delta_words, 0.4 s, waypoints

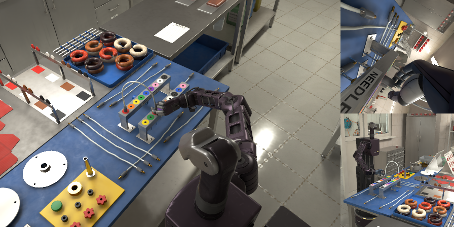R -64 944 925, -86 24 45, -46 0 -89, 19, tips 13 25 104, 20 57 107, 6 56 105, -8 34 52, -18 33 47. Base. Camera 1077, 0 73 68, 100 0 0

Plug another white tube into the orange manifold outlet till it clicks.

R right 119 up 91 near 4 tipnear 9 cw 14 tipright 10 open 9t500494500i500503499m500504500r500500504l500500502
